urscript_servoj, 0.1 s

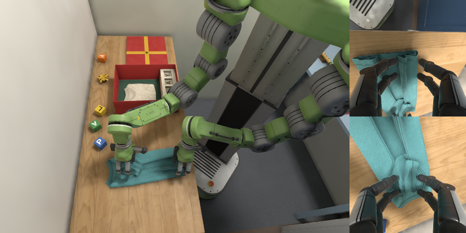R joints 12 -9 49 67 147 124 96, 527 -244 50, 16 15 -98, 83 51 22, 42, tips 18 -29 147, 18 29 147, -18 29 147, -18 -29 147. L joints -50 -5 23 95 114 134 39, 385 -66 40, 27 8 -96, 69 68 25, 44, tips 18 30 147, 18 -30 147, -18 -30 147, -18 30 147. Torso joints 724. Base. Camera 673 25 894, -47 -26 -84, -61 79 10
servoj([0.2031, -0.1488, 0.8575, 1.1654, 2.5722, 2.1630, 1.6672]) # right
rq_move(170) # right
set_thumb([0.018, -0.029, 0.147]) # right
set_index([0.018, 0.029, 0.147]) # right
set_middle([-0.018, 0.029, 0.147]) # right
set_ring([-0.018, -0.029, 0.147]) # right
servoj([-0.8774, -0.0834, 0.4020, 1.6581, 1.9959, 2.3414, 0.6739]) # left
rq_move(166) # left
set_thumb([0.018, 0.030, 0.147]) # left
set_index([0.018, -0.030, 0.147]) # left
set_middle([-0.018, -0.030, 0.147]) # left
set_ring([-0.018, 0.030, 0.147]) # left
set_torso([0.724])
set_base([0.000, 0.000, 0.0000])

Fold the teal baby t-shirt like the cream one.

servoj([0.1898, -0.1364, 0.8637, 1.1445, 2.5362, 2.1827, 1.6636]) # right
rq_move(155) # right
set_thumb([0.018, -0.035, 0.147]) # right
set_index([0.018, 0.035, 0.147]) # right
set_middle([-0.018, 0.035, 0.147]) # right
set_ring([-0.018, -0.035, 0.147]) # right
servoj([-0.8530, -0.0759, 0.4088, 1.6490, 2.0154, 2.3658, 0.6524]) # left
rq_move(149) # left
set_thumb([0.018, 0.036, 0.147]) # left
set_index([0.018, -0.037, 0.147]) # left
set_middle([-0.018, -0.037, 0.147]) # left
set_ring([-0.018, 0.037, 0.147]) # left
set_base([0.000, 0.000, -0.0001])
